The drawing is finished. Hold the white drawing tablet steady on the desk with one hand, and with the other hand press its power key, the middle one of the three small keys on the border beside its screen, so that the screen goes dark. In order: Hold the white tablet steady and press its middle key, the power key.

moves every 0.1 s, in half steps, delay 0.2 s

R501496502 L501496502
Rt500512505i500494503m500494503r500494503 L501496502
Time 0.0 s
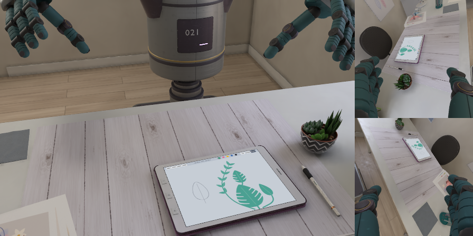C533 R418597492556565448470458414202t500381732i537616735m500616735r463616735e399444584 L586600476445562444452532582201t500620732i537383734m500383734r463383734e620451581

Rt500550516i500470511m500470511r500470511
Rt500603513i500435516m500435516r500435516
Rt500642489i500421512m500421512r500421512
Rt500639462i500430504m500430504r500430504
hold
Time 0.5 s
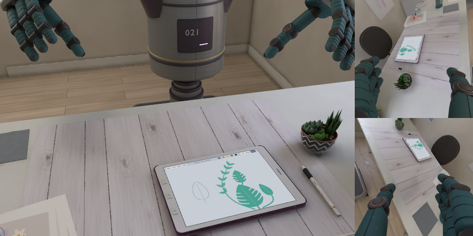C533 R418597492556565449470458414026t500493744i537548751m500548751r463548751e399444584 L586600476445562444452532582201t500620732i537383734m500383734r463383734e620450581

Rt500539478i500488499m500495500r500488499
Rt500517489i500500499m500478497r500500499
Rt500508493i500486486m500461484r500486486
Rt500487499i500488459m500461458r500488459
Rt500472501i500492433m500471430r500492433
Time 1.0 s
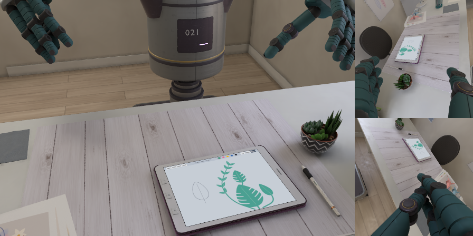C533 R418597492556565448470458414000t500530731i537518747m500547751r463518747e399444584 L586600476445562444452532582201t500620732i537383734m500383734r463383734e620450581

Rt500469503i500511441m500470434r500511441
Rt500464511m500471445
Rt500483504m500487471
Rt500492501i500504497m500501492r500504497
Rt500498501m500500496 Lt500499500i500501500m500501500r500501500
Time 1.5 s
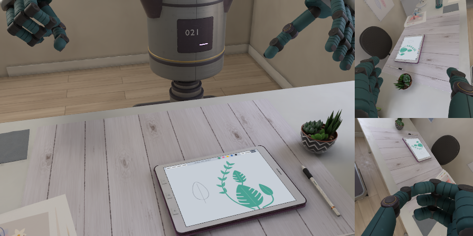C533 R418597492556565448470458414000t500499730i537516675m500520677r463516675e399444584 L586600476445562444452532582201t500620732i537383734m500383734r463383734e620450581

R509496499502502499500 L497496499500498500500t500494500i500506500m500506500r500506500
R519496492504508499500 L489496495504494499500t500488500i500512500m500512500r500512500
R538496477509516499500t500501500m500499499 L477496487509486499500t500489500i500512500m500512500r500512500
R558496461513524498500t500501500 L463494477512478497500t500491500i500511500m500511500r500511500
R575498450516530499500 L451496470514474496500t500493500i500511500m500511500r500511500
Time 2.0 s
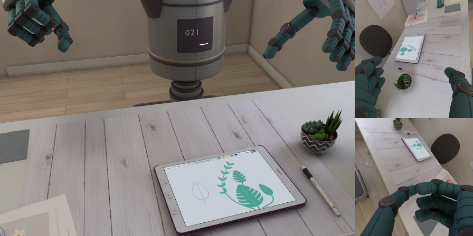C533 R421597490554566447465461415000t500498731i537517673m500520674r463517673e401443584 L584600474447563443448529580186t500609732i537395735m500395735r463395735e618449581

R584500442517532501500t500501501m500499500 L443496466516474494500t500494500i500511500m500511500r500511500
R586504438517532501500t500501501m500498499 L444498463515474497500t500494500i500511500m500511500r500511500
R588506437516530499500 L444500463515474497500t500493500i500511500m500511500r500511500
R585508436516530499500t500501500 L446504462514474496500t500492500i500511500m500511500r500511500
R582510436516532499500 L445508460516474494500t500491499i500511500m500511500r500511500
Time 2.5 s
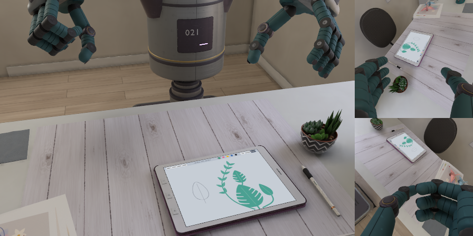C533 R442599473541574446441476423000t500499732i537517673m500518673r463517673e408440579 L570600464463573442430519569159t500599733i537412735m500412735r463412735e606445578

R574512438515530497500 L451510463514476496500t500491499i500504500m500504500r500504500
R565512447513524498500 L459510467509478496500t500490499i500504500m500504500r500504500
R556510451511522498500e544512440 L464510471509480496500t500490500
R551510457509520499500e562508437 L468510473508484497500t500498500i500503500m500503500r500503500
R545510456507518500500e570506439 L476512475508484497500i500501500m500501500r500501500
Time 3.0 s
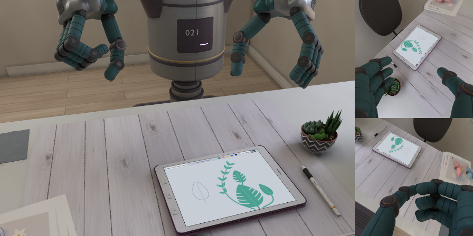C533 R460605457529581449423488437000t500500732i537517673m500517673r463517673e416443565 L557605455478581446417514554136t500586732i537421735m500421735r463421735e592446569

R542512458507518500500e573508444 L476514478508486497500t500496500
R544516454510520501500e577514439 L475516473508484497500t500492500i500503500m500503500r500503500
R552526441512526499500 L467526469511480498500t500497500i500499500m500499500r500499500
R562534427513528498500 L463534462513476498500t500498500i500499500m500499500r500499500
R564542423514528500500 L466542460512476497500
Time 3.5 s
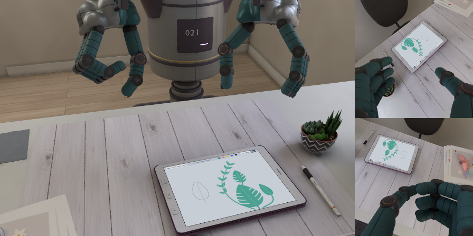C533 R474612443520586453411496454000t500500732i537517673m500517673r463517673e432447549 L549611446489587452409510540129t500581732i537423735m500423735r463423735e584451560

R560544424513524501500 L470544462509480496500
R557546426506518501500 L473546467506486498500
R551550428501510502500 L478550471
R548554427 L484554472497498499500
R541554432 L485552474
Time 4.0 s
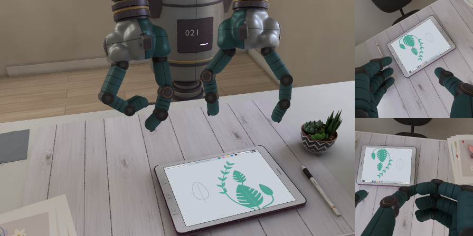C533 R487624424514591460405501469000t500500732i537517673m500517673r463517673e448462530 L542624438497591459404509527130t500580732i537422735m500422735r463422735e575465546

R533550445 L490542478
R523538458494500499500 L497532485e483536475
R516522473 L500518493e489524483
R507510486 L499508498e492518488
L501500502e498512494
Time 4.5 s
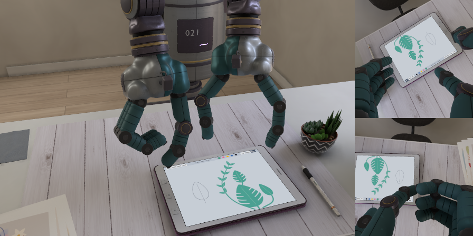C533 R495637410513591460405500469000t500500732i537517673m500517673r463517673e454477518 L540636432497591458404509527130t500580732i537422735m500422735r463422735e570474540

R500498500 Le501510494
hold
hold
hold
L501496502
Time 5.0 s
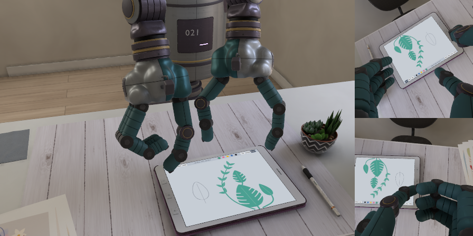C533 R496637409514590459405500469000t500500732i537517673m500517673r463517673e455478518 L540636432497591458404510527130t500580732i537422735m500422735r463422735e569474540

R501492504 L502494503
hold
R502492503 L502494503
hold
hold
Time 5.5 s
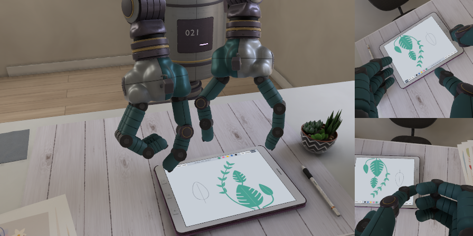C533 R496637410514590458405500469000t500500732i537517673m500517673r463517673e455477518 L540636432497591458404510527130t500580732i537422735m500422735r463422735e569474540

R502500496 L501502497
R503504486 L499510491
R502512474e506538479 L498524487501500502500
R503518469e506544477 L498536487e501544476
R507524474 L501536490
R502522482 L498530497
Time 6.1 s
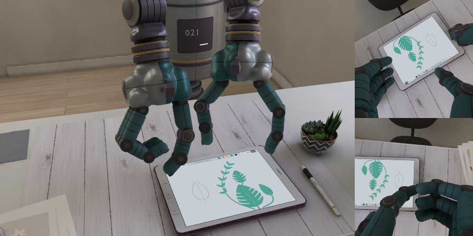C533 R496640405513590459405500469000t500500732i537517673m500517673r463517673e455483515 L539641429497591459404509527130t500580732i537422735m500422735r463422735e569479536

R503520493 L500522500
R502514499 L499518503
R501510502 L501510502
R501504502 L499506503
R501500502 L502506503
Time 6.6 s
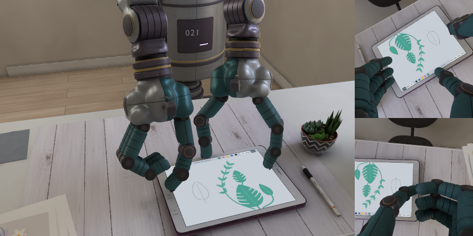C533 R497646402514590459405500469000t500500732i537517673m500517673r463517673e456489512 L539647428497591458404509527130t500580732i537422735m500422735r463422734e567483534

Lr500501500
Lt500501500
hold
hold
R503502501
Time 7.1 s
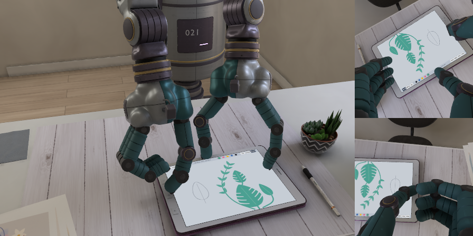C533 R496646402514590459405500469000t500500732i537517673m500517673r463517673e456489512 L539647428497591458404509527130t500580732i537422735m500422735r463422734e567484534

R503508501 Lr500501501
R501510502
R500508500
R501504502
R501504502
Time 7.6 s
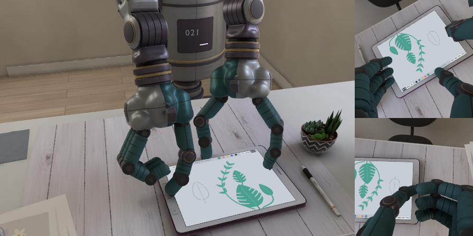C533 R497649401514590458405500469000t500500732i537517673m500517673r463517673e456491512 L539647428497591458404509527130t500580732i537422735m500422735r463422735e567484534

hold
R499498503
R499488503t500499501
R499480503
R502474503
R501474502
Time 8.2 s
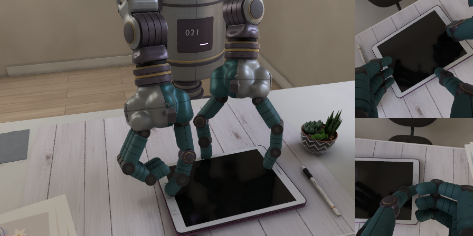C533 R496647401514590458405500469000t500500732i537517673m500517673r463517673e456490512 L539647428497591458404509527130t500580732i537422735m500422735r463422735e567484534

R503482501
hold
hold
hold
R499486503 L501496504t500504501i500497500m500497500r500498501
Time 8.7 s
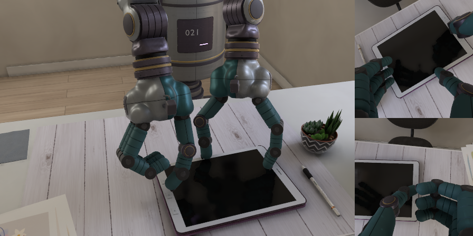C533 R497644401513590459405500469000t500500732i537517673m500517673r463517673e455488513 L539647428497591458404509527130t500580732i537422735m500422735r463422735e567484534

R499472506 L502482506t500511501i500491500m500491500r500491501
R496448512 L503456512t500517500i500486500m500486500r500484500
R493430522e490458521 L503430522t500519499i500483500m500483500r500482499
R485418532 L504420538i500483500m500483500r500483499
R476422543 L507422550t500517500i500485500m500485500r500485500e521442539
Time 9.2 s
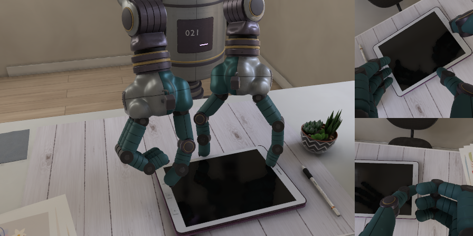C533 R495635403514590458405500469000t500500732i537517673m500517673r463517673e454480517 L539640430497591458404509527159t500596732i537408735m500408735r463407735e568477538

R469430552 L508430559t500514501i500489501m500489501r500490501e518442541
R467434555 L506436563t500516500i500486500m500486500r500487500e517444544
R468442557 L509444564t500508500e516448542
R471452553 L508452562t500505499r500493499e517458537
R479466540 L506466549e515472526
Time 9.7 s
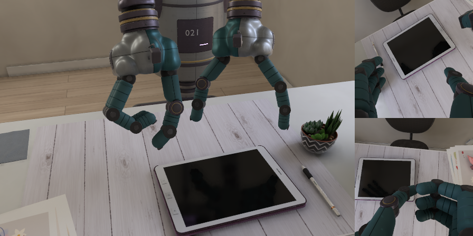C533 R488619415514589457405500470000t500500732i537517673m500517673r463517673e446462530 L541623443496590457404509527201t500616732i537387735m500387735r463387735e569458551

R488480525 L504480531i500499500m500499500e515490512
R496492512 Le516504499
L502498503
hold
hold
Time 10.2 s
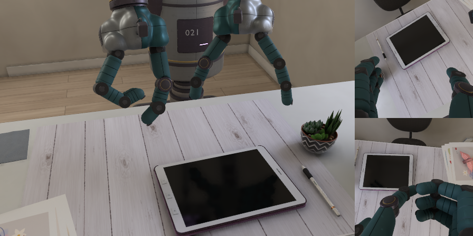C533 R484613422514590458405500469000t500500732i537517673m500517673r463517673e443457535 L542617451497591458404509527201t500619731i537383735m500383735r463383735e570453556

hold
hold
R501496502t500495502i500502506m500502506r500502506 L502498503
Rt500466510i500515533m500515533r500515533
Rt500423511i500553558m500553559r500553558
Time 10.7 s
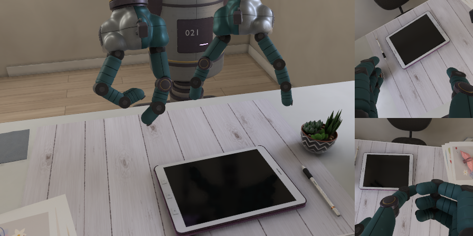C533 R484613422514590459405500469000t500497733i537518678m500518677r463518678e443457535 L542617452497591458404509527201t500619731i537383735m500383735r463383735e571453556

Rt500405502i500578552m500578553r500578552
Rt500421494i500574526m500574526r500574526
Rt500453491
Rt500471490
Ri500512498m500512498r500512498
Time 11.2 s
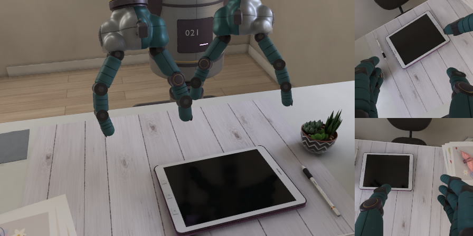C533 R484613422514590459405500469186t500393737i537607736m500607736r463607736e443457535 L542617452496591458404509527201t500619731i537383735m500383735r463383735e571453556

hold
Ri500506499r500506499
hold
hold
hold
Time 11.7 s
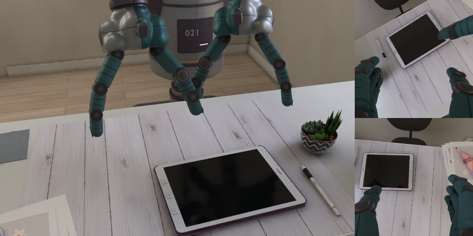C533 R484613422514590459405500469202t500381732i537617735m500617734r463617735e443457535 L542617452496591458404509527201t500619731i537383735m500383735r463383735e571453556

hold
hold
hold
hold
hold
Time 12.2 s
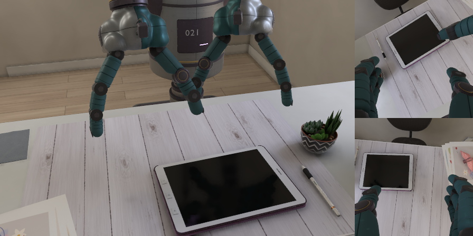C533 R484613422514590459405500469202t500380732i537617735m500617734r463617735e443457535 L542617452496591458404509527201t500619731i537383735m500383735r463383735e571453556

hold
hold
hold
hold
hold
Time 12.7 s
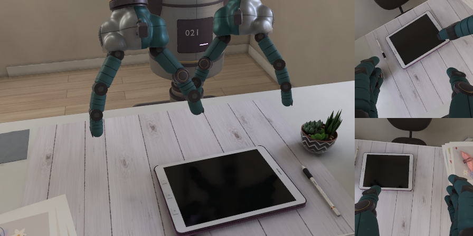C533 R484613422514590459405500469202t500380732i537617735m500617734r463617735e443457535 L542617452496591458404509527201t500619731i537383735m500383735r463383735e571453556

done
